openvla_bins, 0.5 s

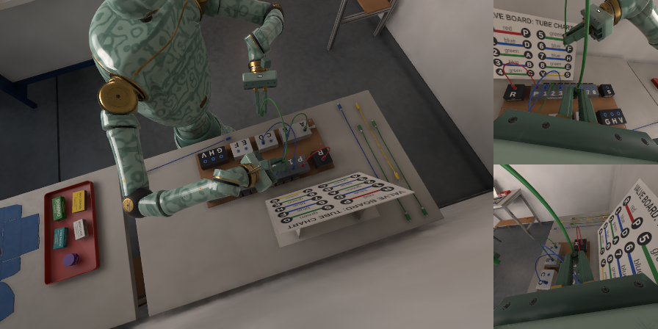R 108 -5 730, 77 -25 58, 50 81 -31, 12. L 51 -186 793, 8 98 20, -100 7 5, 12. Base. Camera 1801, -7 -33 -94

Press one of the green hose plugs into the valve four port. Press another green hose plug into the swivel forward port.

122 124 143 128 128 128 1 128 135 136 128 128 128 0 128 128 128
